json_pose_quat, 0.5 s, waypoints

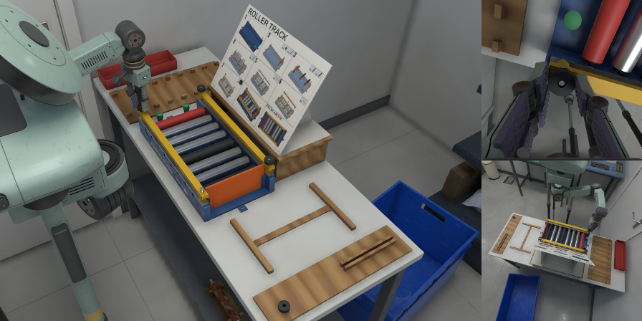R 475 392 130, 0 0 -100, 29 -96 0, 27. Base. Camera 86 -857 1076, 38 62 -68, 86 -52 1
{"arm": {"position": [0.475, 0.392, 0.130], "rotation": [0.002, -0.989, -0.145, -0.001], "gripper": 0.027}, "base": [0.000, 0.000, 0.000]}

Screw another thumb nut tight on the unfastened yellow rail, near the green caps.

{"arm": {"rotation": [0.002, -0.922, -0.386, 0.000], "gripper": 0.043}}
